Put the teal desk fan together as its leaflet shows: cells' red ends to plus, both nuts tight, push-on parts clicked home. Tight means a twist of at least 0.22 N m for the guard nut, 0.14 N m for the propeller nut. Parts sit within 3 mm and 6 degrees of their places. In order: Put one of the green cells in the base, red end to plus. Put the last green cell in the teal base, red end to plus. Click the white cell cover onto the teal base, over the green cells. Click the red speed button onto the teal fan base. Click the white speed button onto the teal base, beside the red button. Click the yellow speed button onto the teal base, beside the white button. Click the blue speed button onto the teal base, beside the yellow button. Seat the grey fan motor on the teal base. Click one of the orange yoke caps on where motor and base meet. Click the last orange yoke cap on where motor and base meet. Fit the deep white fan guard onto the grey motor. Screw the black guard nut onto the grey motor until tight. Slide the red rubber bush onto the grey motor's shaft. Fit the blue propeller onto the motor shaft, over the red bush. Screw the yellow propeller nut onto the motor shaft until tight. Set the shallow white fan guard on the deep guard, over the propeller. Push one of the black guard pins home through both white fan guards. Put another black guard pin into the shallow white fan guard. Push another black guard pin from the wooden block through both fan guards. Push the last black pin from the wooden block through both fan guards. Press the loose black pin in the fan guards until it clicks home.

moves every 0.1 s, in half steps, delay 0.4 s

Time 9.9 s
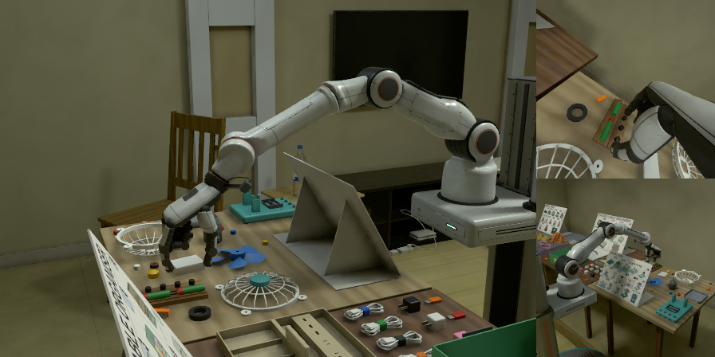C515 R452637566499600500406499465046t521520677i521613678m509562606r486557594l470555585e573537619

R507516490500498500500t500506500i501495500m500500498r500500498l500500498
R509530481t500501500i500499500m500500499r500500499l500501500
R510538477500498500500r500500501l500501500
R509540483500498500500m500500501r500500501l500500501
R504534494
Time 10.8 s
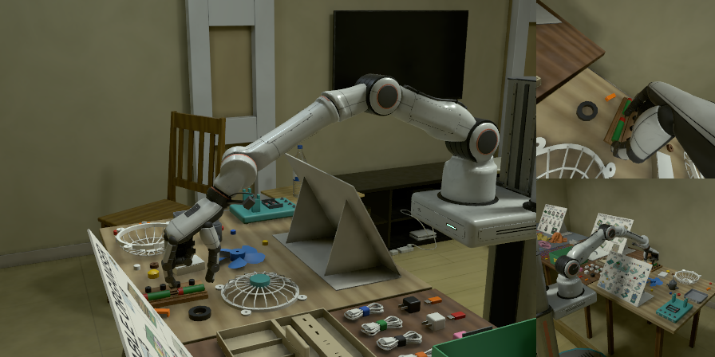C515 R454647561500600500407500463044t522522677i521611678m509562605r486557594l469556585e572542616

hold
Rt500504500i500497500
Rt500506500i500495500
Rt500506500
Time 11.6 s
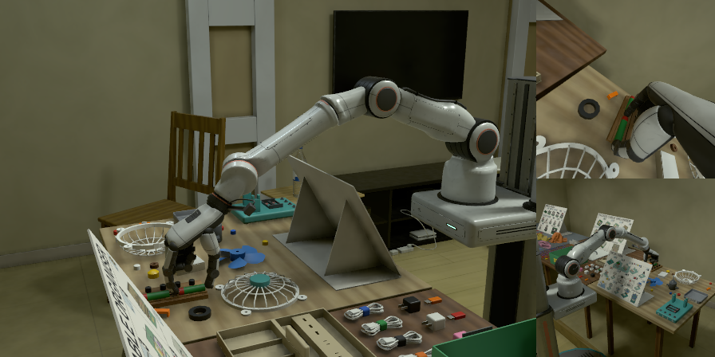C515 R454649561499600500407499463039t522525677i521609678m509562605r486557594l469556585e571543616

Rm500500495r500500496l501501496
Rt501512499i501488499m500500495r500500496l501501496
Rm500500496r500500496
Rm500500496r500501496l500501497
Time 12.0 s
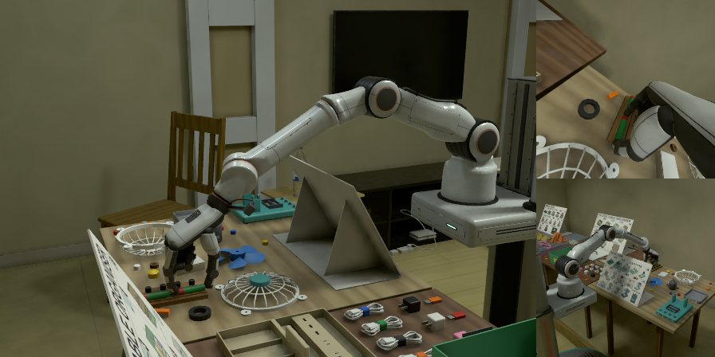C515 R454649561499600500407499463038t521526677i522608678m509562603r486557591l470556582e572543616

R500496500t501512498m500500496r500501496l500501497
R500488500m500500496r500501496l500501497
R502478504m500500496r499501496l500501497
R507472517500504500500
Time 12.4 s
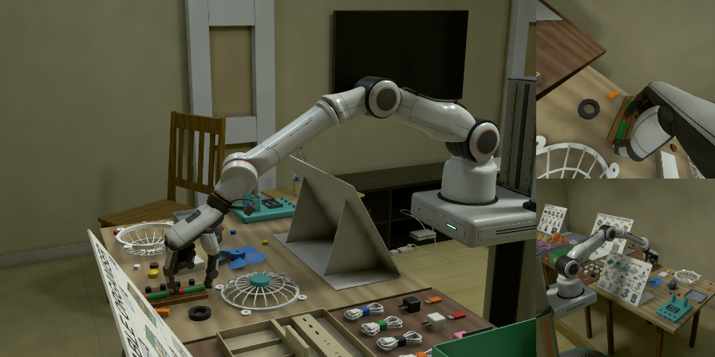C515 R454649561499600500407499463037t522526677i522607678m509562597r486557586l470557578e571543616

R512470533500508500500m500501497r499502498l500501498
R518464557500516500500
R524454580500522500500m500502498r500502499
R529448594500526498500
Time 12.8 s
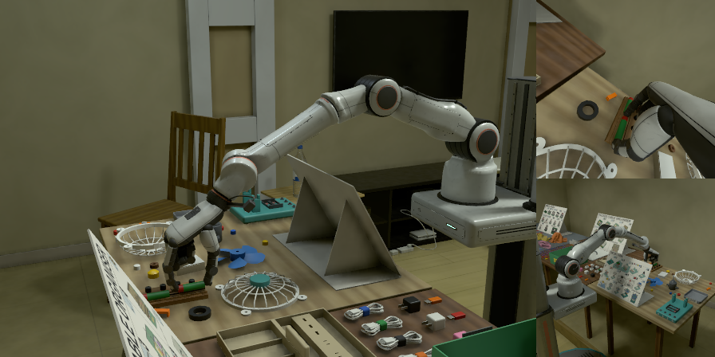C515 R454646562499600500407499463037t522527677i522608678m509562592r486558581l469559574e572542616

R531448598500528498500
R533448603502528498500
R533448603502528498500
R533454605502530498500
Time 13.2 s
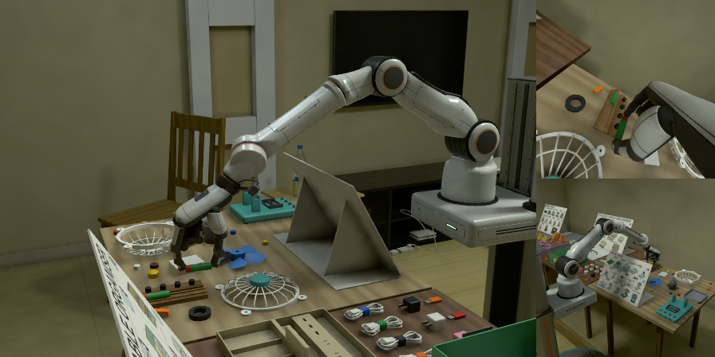C515 R458638575498600499403498476038t522527677i522608678m509564589r486560580l469560573e577530621

R532464607504530498500
R534472609504532498500
R534478611502532498500
R534486613502532496500
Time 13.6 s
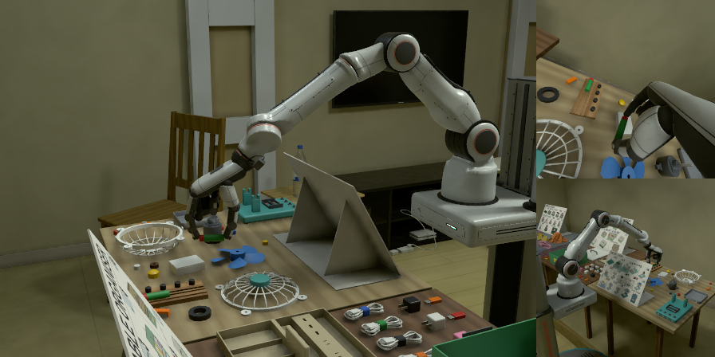C515 R465627597498600498400498497038t522527677i522608678m509564589r486560580l469560573e586516629

R534490615502532496500
R536494613502532498500
R536498613504532498500
R536500613504532498500
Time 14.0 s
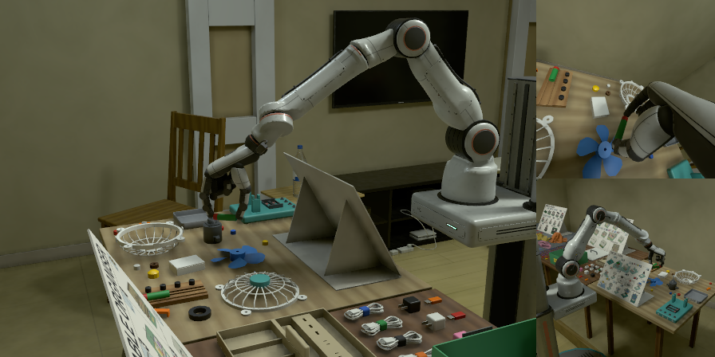C515 R472622620498600499402498521038t522527677i522608678m509564589r486560580l469560573e594507636

R534498613502532500500
R534498613502534500500
R534498613504534498500
R534500613504532498500
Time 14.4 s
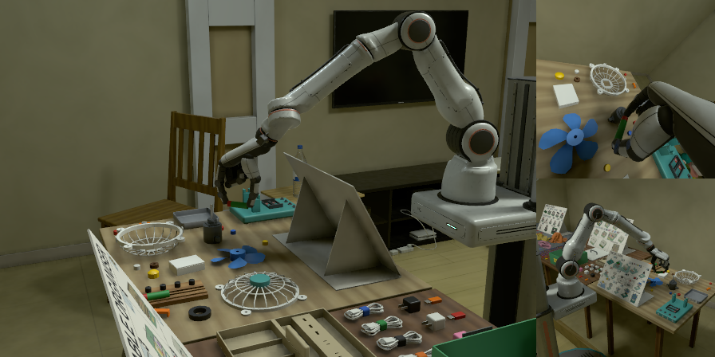C515 R479621645499600500410499543038t522527677i522608678m509564589r486560580l469560573e600502642

R536500613502532498500
R536498613502532498500
R534498613502532500500
R534502615504534500500
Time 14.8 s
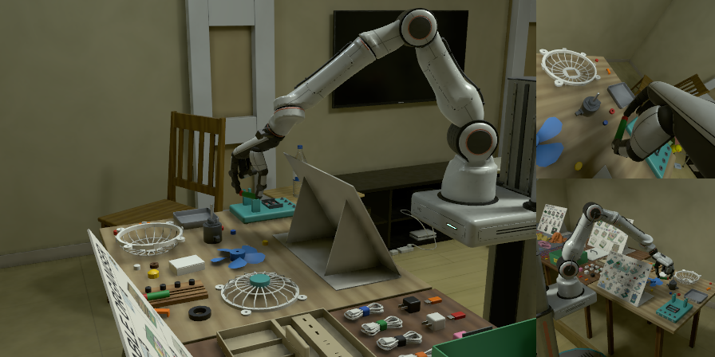C515 R486621669498600500423499564038t522527677i522608678m509564589r486560580l469560573e603500648

R534510613504534498500
R533526605502530498500
R531544594502526500500
R521560568504520500500
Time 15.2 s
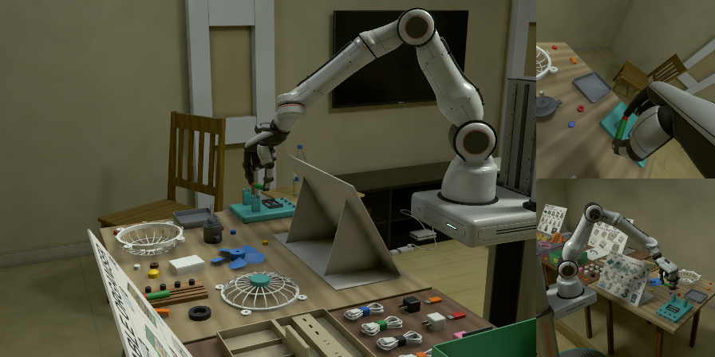C515 R494621696499600501443499582038t522527677i522608678m509564589r486560580l469560573e604500656

R511566537504512500500t502511498i500488498r500501499
R505554514
R504534504
R502516498
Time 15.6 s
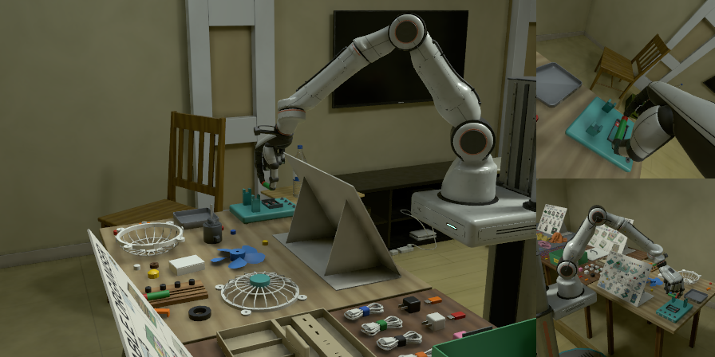C515 R500629715499600500459499591038t522527677i522608678m509564589r486560580l469560573e601503661

hold
hold
hold
hold
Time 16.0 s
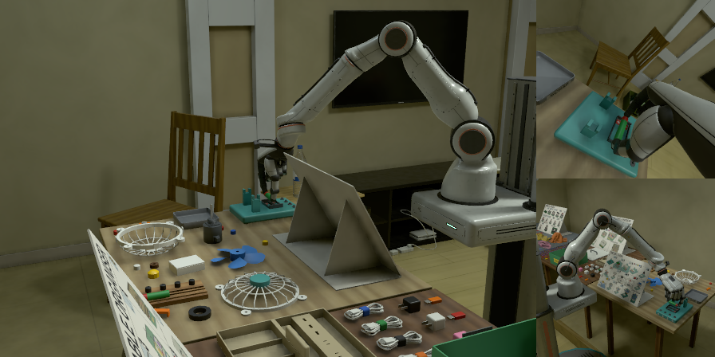C515 R501639718500600502462498592038t523526676i520607678m509564589r486561579l469560572e595508664

Rt500512499
hold
hold
hold
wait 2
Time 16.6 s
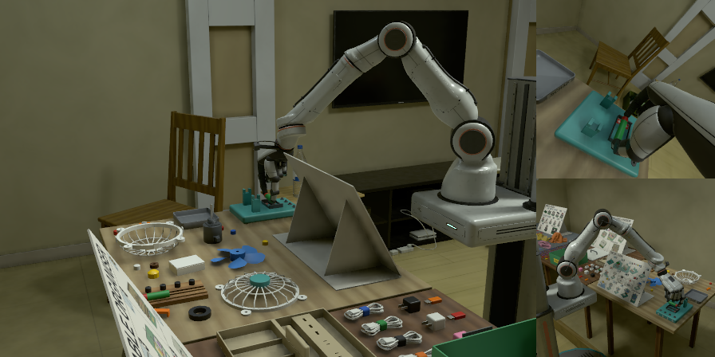C515 R501639718499600502462498592038t523526676i520607678m509564589r486561579l469560572e594508664

Rt499512498i502489499
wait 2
R500498502500498500500
R500498506500496498500
R499498508500494498500
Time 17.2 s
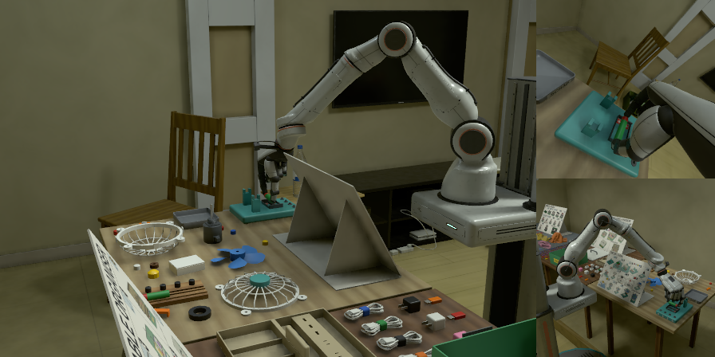C515 R501639718499600502462498592038t523526677i521607678m509564589r486561579l469560572e594508664

R498496506500494500500
hold
R502498500
R502498500
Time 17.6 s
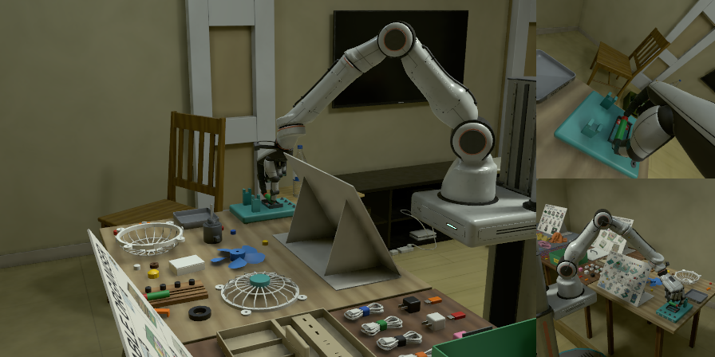C515 R500639719500600502460498592038t521527677i521608678m509564589r486561579l469560572e594508665

hold
R502498500500498500500
hold
hold
hold
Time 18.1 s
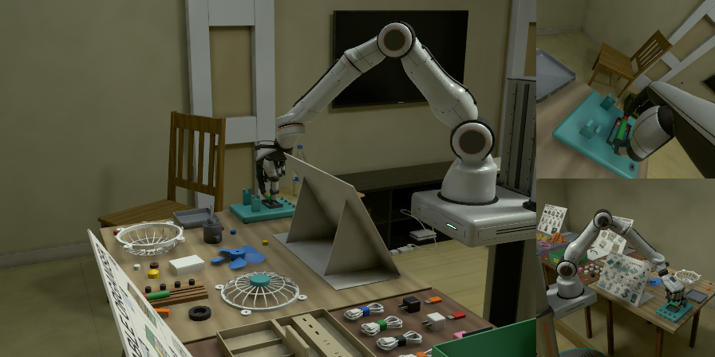C515 R500639720500600502458498591038t521527677i521608678m509564589r486561579l469560572e594508665

R502504496502502502500
R502512496504504504500
R502518496504504502500
R502518498
R502514498
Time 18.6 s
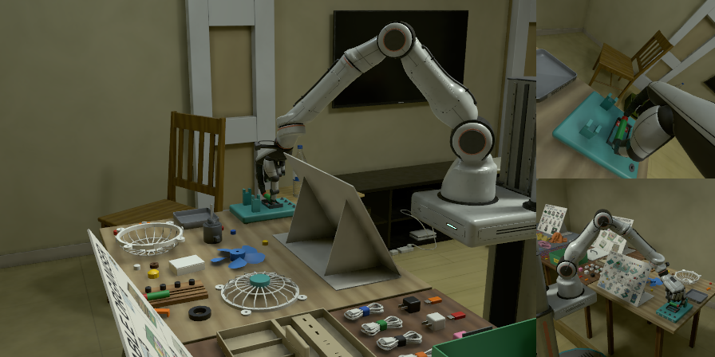C515 R500639720500600502457498590038t521527677i521608678m509564589r486561579l469560572e594508665

R502508500
hold
hold
R502502500
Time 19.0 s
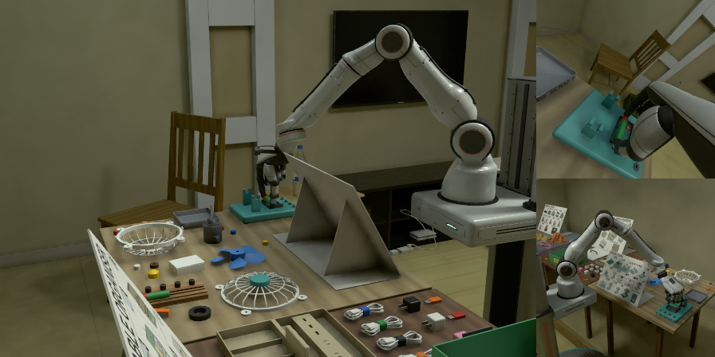C515 R500643719499600504459496591038t521527677i521608678m509564589r486561579l469560572e592510665

R502500500t502509499i501492499
Rt500503500i500497500
Rt500499500i500501500
Rt500499500i500501500
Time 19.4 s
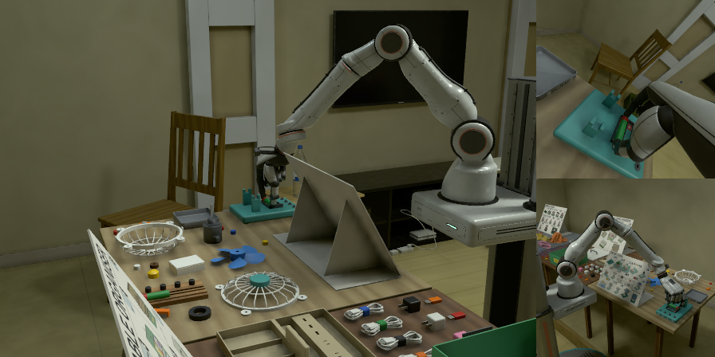C515 R500643719499600503459496591038t521526676i521607678m509564589r486561579l469560572e592510665

Rt500498500i500502500
Rt500498500i500502500
Rt500495500i500504500m500499503r500499502l500499502
Rt500495500m500499508r500496505l500500504
Rm500499508r500497508l500498505
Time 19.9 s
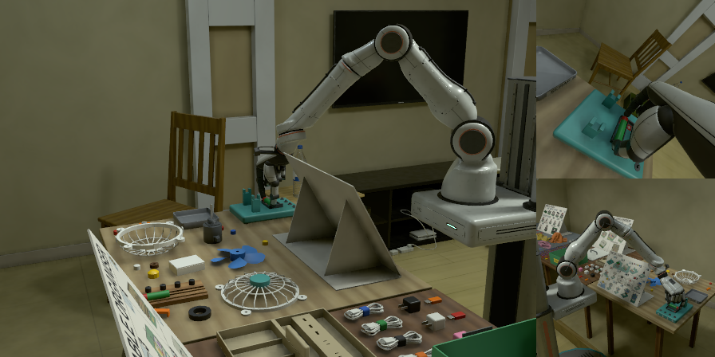C515 R500643719499600504459496591041t521525676i521609678m509564589r486561579l469560572e592510665

Rt501499500m500500509r500499505l501497508
Rt501501500m500500508r500500503
Rm500499507r500500503l500500504
Rl501500503
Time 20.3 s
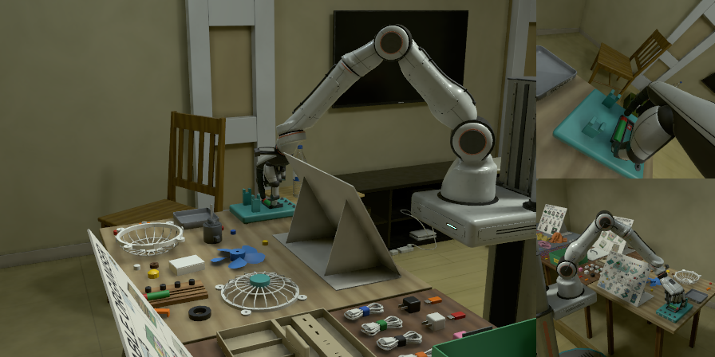C515 R500644719499600504459496591046t521520676i521612678m509563592r486559582l469559574e592510665

Rr500500503
Rm500500501r500500503
Rr500500503l500499501
Rr500500503
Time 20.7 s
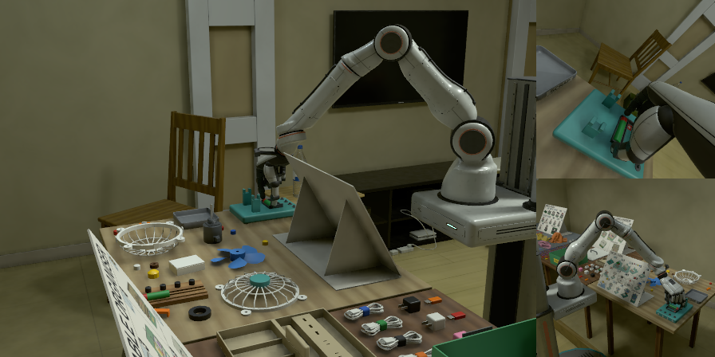C515 R500644719499600504459496591046t522520676i521613678m509562603r486557588l469556582e592510665

R502496500t500498500i500503500
R502486500t500492500i500508500
R502472498t500487500i500513500l501500500
R500454494t500483500i500516500
R495438486t500482500i500517499
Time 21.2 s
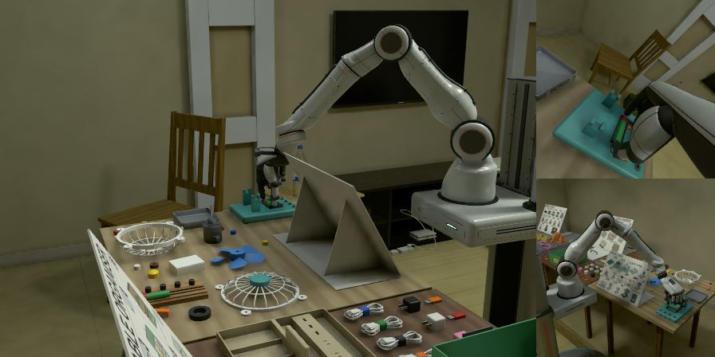C515 R500644719499600504459496591046t522520676i521613678m509562605r486557593l469555585e592510665

R483430463500498500500t500482500i500517499
R468432438500496500500t500483499i500515499
R456448417500494498500i500510498
R450466408500494498500
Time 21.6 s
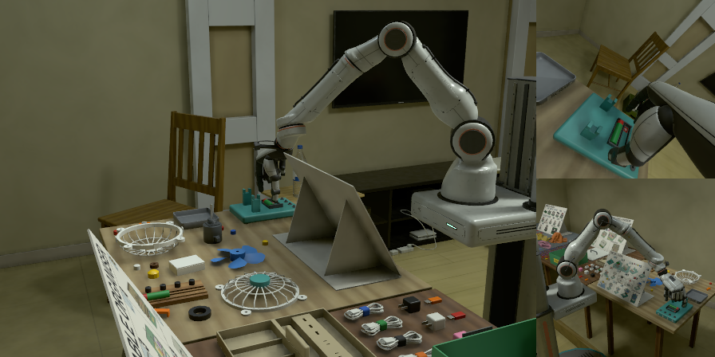C515 R499637719499600504459496591070t521504677i521629678m509562605r486557594l470555585e594508664

R447482402500494500500
R447492400498492500500
R447498400498492500500
R447498402498494500500
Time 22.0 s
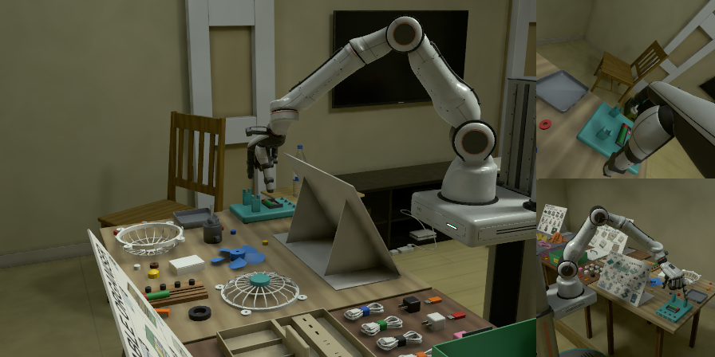C515 R492624704499600505457495590097t521485675i521645677m509562605r486557594l470555585e598504658

R449498400498492500500
R453498400498488502500
R457498397498482502500
R463498395498474500500
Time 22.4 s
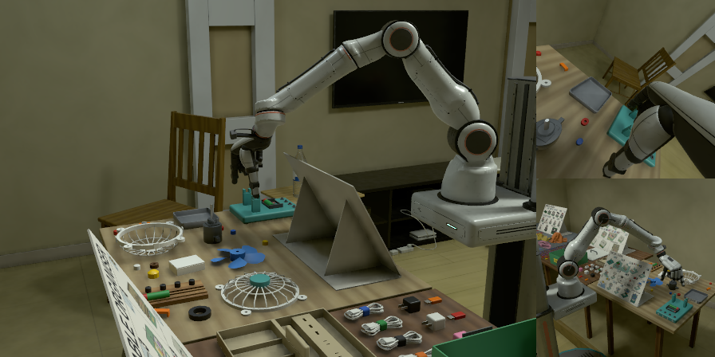C515 R480623683499600505452495588096t521485675i521643678m509562605r486557594l470555585e592508651

R472498394498468500500
R478498392498462502500
R480498390498460502500
R480498390498460502500
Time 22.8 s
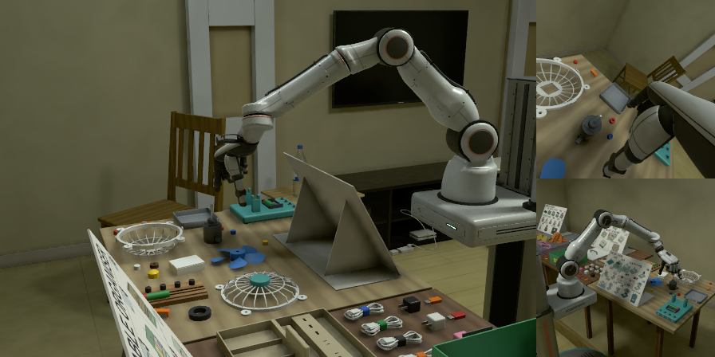C515 R469623660499600504443496582096t521485675i521643678m509562605r486557594l470555585e586513643

R480500392496460500500
R478502392496458500500
R476506392496456500500
R474508394496456502500
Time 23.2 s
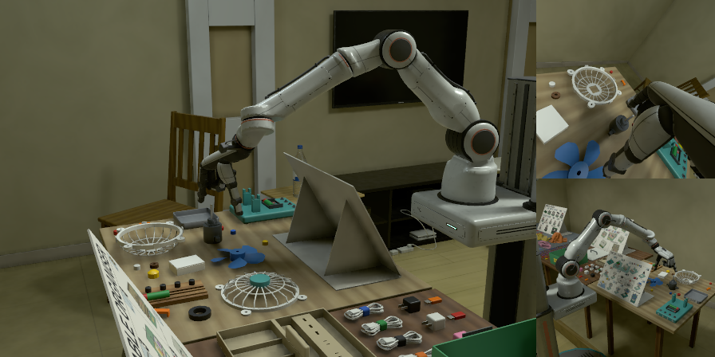C515 R464623636498600504423496563096t521485675i521643678m509562605r486557594l470555585e586514636

R471516396496456502500
R467520397496456500500
R463526399496454500500
R463528401496454502500
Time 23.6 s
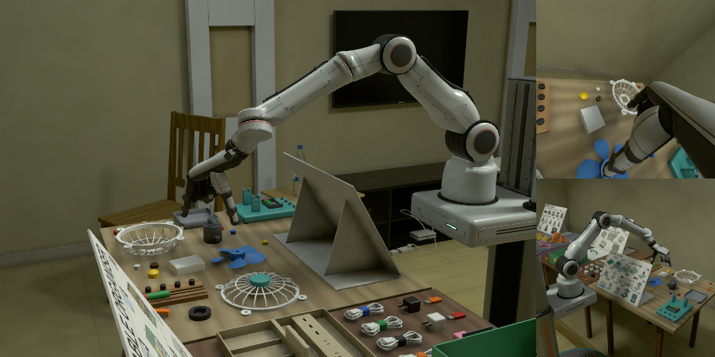C515 R458624612499600502407498536096t521485675i521643678m509562605r486557594l470555585e584517630

R463530401496454502500
R463530405496456502500
R464528415496460502500
R469522430496466502500
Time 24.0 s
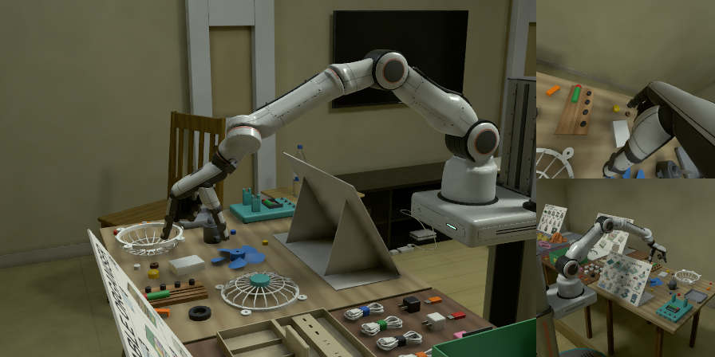C515 R451630589500600501400500503096t521485675i521643678m509562605r486557594l470555585e578527625

R479514452496476504500
R486508473496486504500
R493502491496494502500
hold
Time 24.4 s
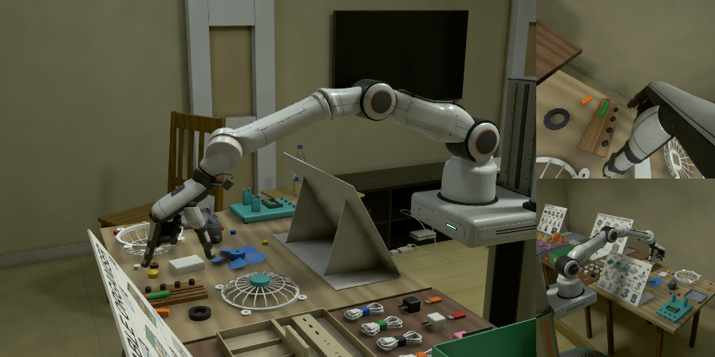C515 R444636569501600501404501472096t521485675i521643678m509562605r486557594l470555585e569545619

R500498504
hold
hold
hold
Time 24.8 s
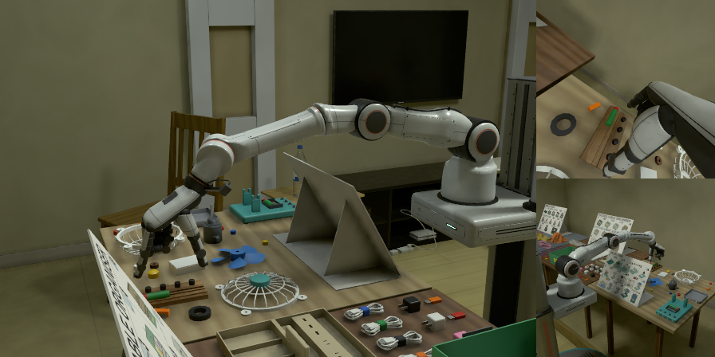C515 R441638563500600500407500462096t521485675i521643678m509562605r486557594l470555585e566558617

hold
R502496504
hold
R502498504
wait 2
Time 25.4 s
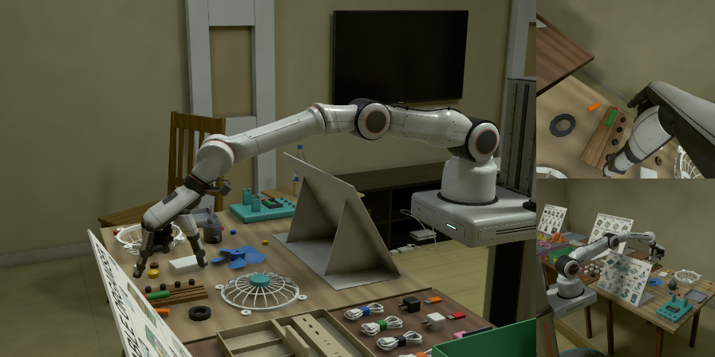C515 R441638563500600499407500463096t521485675i521643678m509562605r486557594l470555585e566558617

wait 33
R502504494500500502500
R503512484
R504524470500500502500
R503534464500500504500
R502536472
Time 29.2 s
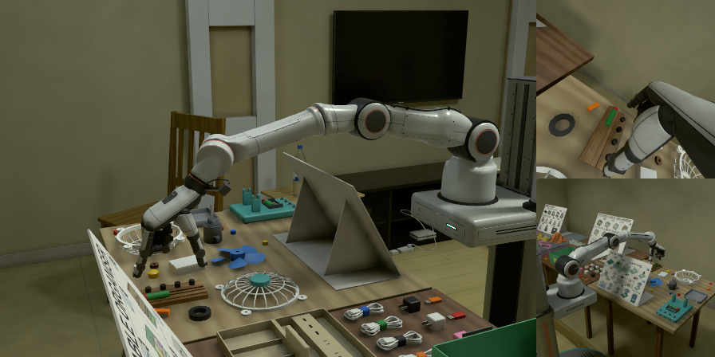C515 R441638563499600499407499463096t521485675i521643678m509562605r486557594l470555585e566558617

R501530488
R500522498
R502514500
R502504502
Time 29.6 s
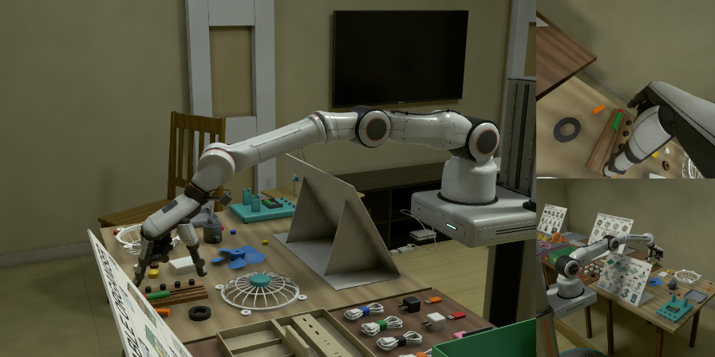C515 R441645557498600500407498463096t521485675i521643678m509562605r486557594l470555585e566565614

hold
hold
hold
Rt500503501i500502500
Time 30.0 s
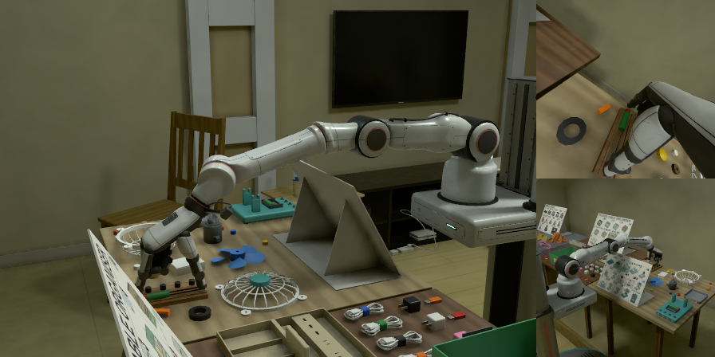C515 R441649556498600500407498463096t521485675i521643678m509562605r486557594l470555585e566568613

R504498502t500511501i500496500
R506498502t500516501i500490500
R508498505500500498500t500514500i500487500
R508496505t500503500i500496500
R508496505500500498500t500506501i500495501m500500499r500500499l500500499
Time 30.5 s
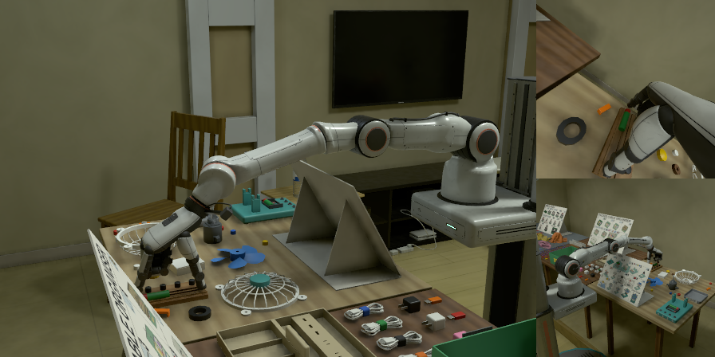C515 R441649556497600499407497463095t521486676i521644678m509562605r486557594l470555585e566568613

Rt500504500i500497500m500500501r499500500l500501500
R506500504t500504500i500497500m500500499l500500499
Rt500505500i500496500m500500497r500500497l500500498
Rt500502500i500498500m500500501r501500500l501500500
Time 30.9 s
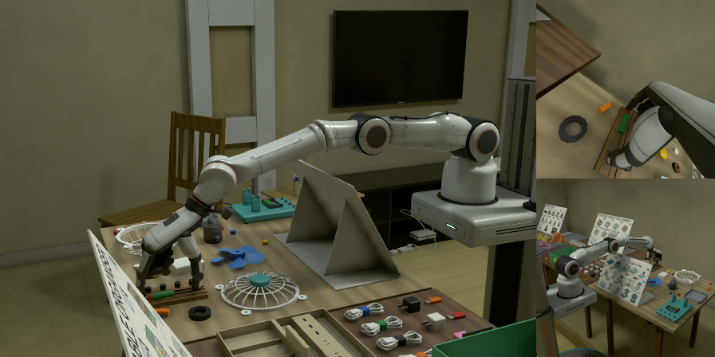C515 R442649556498600500407498463075t522500677i521632678m509562605r486557594l470555585e566567613

Rt500508500i500493500m500500501r500500501
Rt500510500i500490500m500500502
Rt500510500i500489500l500500501
Rt499500500i500500499
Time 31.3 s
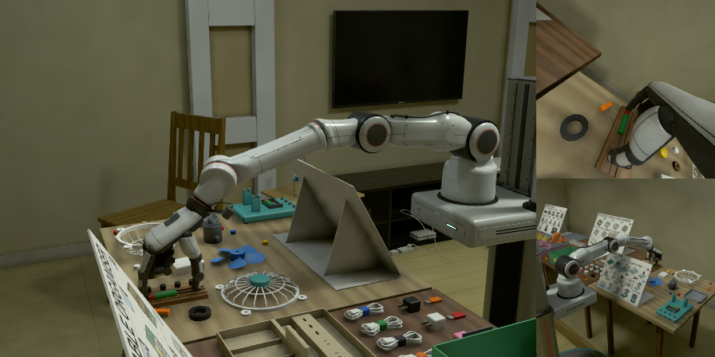C515 R442650556499600500407499463066t522507677i521627678m509562603r486557592l470556583e566565614

Rt500504500i501496500m500500498r500500498l500500499
Rt500502500i500496500m500500501r501500500l501500500
Rm500500501r500500501
Rt500502500m500500501r500500501
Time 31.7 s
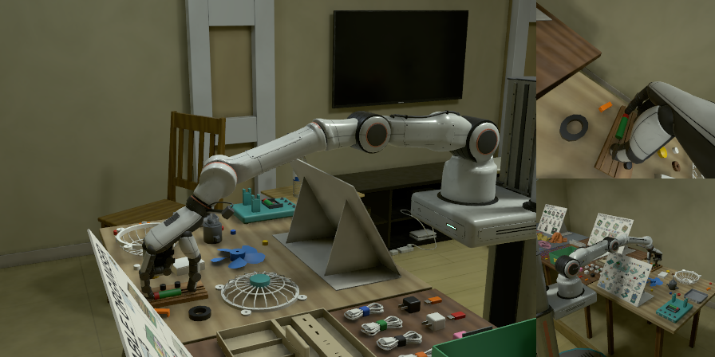C515 R442650556499600500407499463051t522517677i521617678m509562605r486557594l470556585e566566614

Rt500507499i500494499m500500496r499500497l500500497
Rt500501500i500498500m500500499r499500500l499500500
Rt500504500i500495500m500500501r500500501l500500501
Rt500504500i500496500
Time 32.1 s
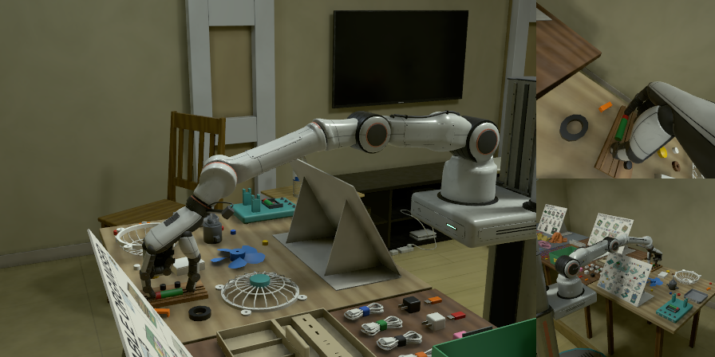C515 R442650556499600500407499463047t522519677i521613678m509562606r486557594l470556585e566566614

Ri500495500
Rt500501500i500499500
Rt500504500i500495500m500500499r500500498l500500499
Rt500509499i501491499m500499495r500500496l501500496
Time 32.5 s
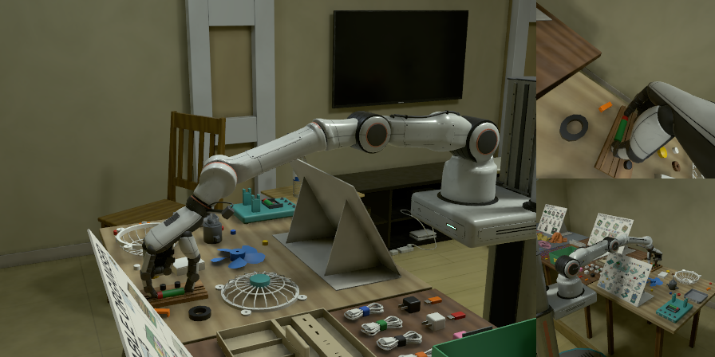C515 R442650556499600500407499463041t522523677i521609678m509562605r486557594l469556585e566566614

Rt500511498i501489498r500500496
Rm500500495r500500496l501501496
Rt501513498i501488498m500500495r500500496l501501496
Rr500500496
Rm500500496r500501496l500501497
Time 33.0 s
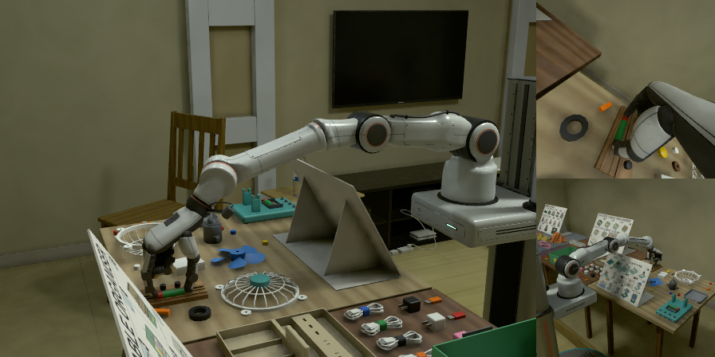C515 R442650556499600500407499463037t522525677i521606678m509561601r486557591l470556582e566566614

R502494502m500500496r500501496l500501497
R502486502
R504478504m500500496r499501496l500501497
R509470515500504500500
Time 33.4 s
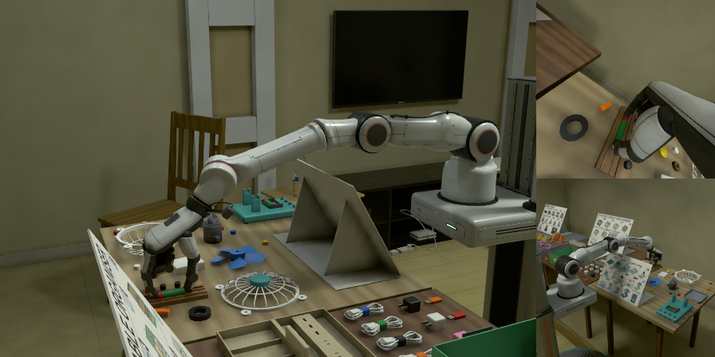C515 R442650556499600500407499463037t521525676i521606678m509561597r486557586l470557578e566566614

R514464529500508500500m500501497r499501497l500501498
R521454550500512500500m500502498r500502498l500501498
R527446566500516500500
R532436579500520500500
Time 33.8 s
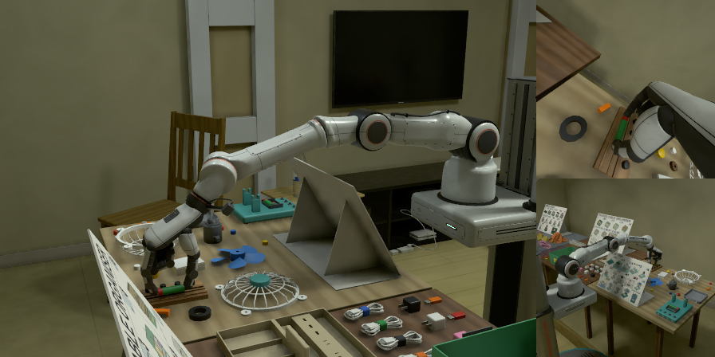C515 R443646557499600500407499464037t521525676i521606678m509561591r486558581l469558574e566561614

R536432585502522498500
R536432589502524498500
R536432589502524498500
R536432589502522498500
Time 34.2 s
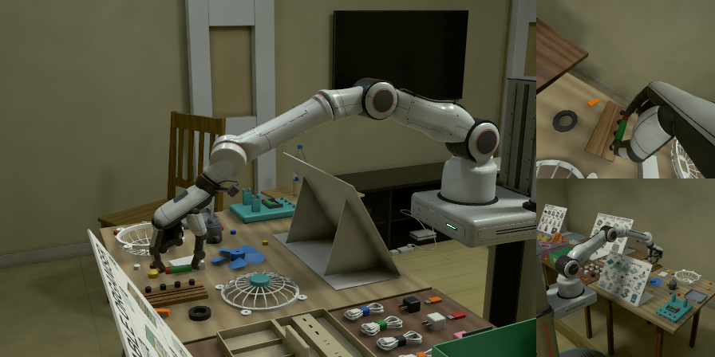C515 R447637568498600499404498473038t521525676i521606678m509563589r486560580l469559572e570544618

R536434591502524496500
R537444593502524496500
R537452597502526496500
R539464601504526498500
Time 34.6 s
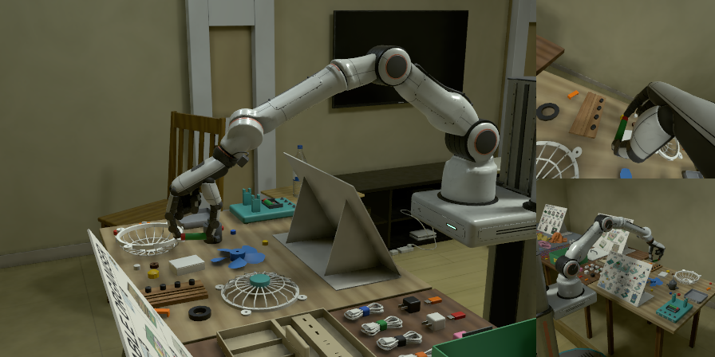C515 R454622587497600499400497491038t521525676i521606678m509563589r486560579l469559572e580524625

R541472605504528498500
R542482607502528498500
R542488607502528498500
R542494609502530496500
